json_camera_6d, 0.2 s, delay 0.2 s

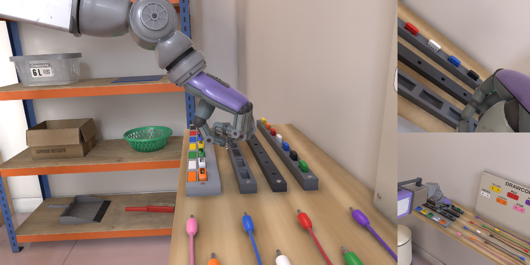R 47 28 521, 2 96 28, 100 0 -7, 0, tips 18 39 104, 20 55 103, 6 35 83, -8 31 75, -18 32 67. Base. Camera 212, -5 -96 -28
{"arm": {"position": [0.047, 0.028, 0.521], "rotation": [0.072, -0.281, 0.957, 0.997, 0.002, -0.074], "gripper": 0.000, "thumb": [0.018, 0.039, 0.104], "index": [0.020, 0.055, 0.103], "middle": [0.006, 0.035, 0.083], "ring": [-0.008, 0.031, 0.075], "little": [-0.018, 0.032, 0.067]}, "base": [0.000, 0.000, 0.000]}

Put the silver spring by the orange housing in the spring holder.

{"arm": {"position": [0.079, 0.001, 0.608], "rotation": [0.071, -0.285, 0.956, 0.997, 0.000, -0.074], "gripper": 0.000, "thumb": [0.018, 0.040, 0.103], "index": [0.020, 0.055, 0.103], "middle": [0.006, 0.035, 0.083], "ring": [-0.008, 0.030, 0.074], "little": [-0.017, 0.032, 0.068]}, "base": [0.000, 0.000, 0.000]}
